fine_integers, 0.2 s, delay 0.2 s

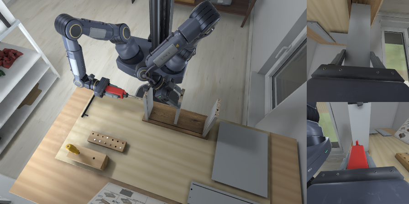R 385 -96 135, -1 98 -17, 100 1 2, 42. L 397 253 254, 1 77 -64, -100 1 0, 76. Base. Camera 856 282 988, -48 -17 -86, -31 95 -2
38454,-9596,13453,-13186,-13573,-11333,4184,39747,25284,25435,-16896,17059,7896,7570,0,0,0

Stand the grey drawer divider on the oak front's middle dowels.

38441,-9590,13517,-13178,-13566,-11337,3192,39771,25302,24782,-16904,17044,7899,6555,2,-6,-2
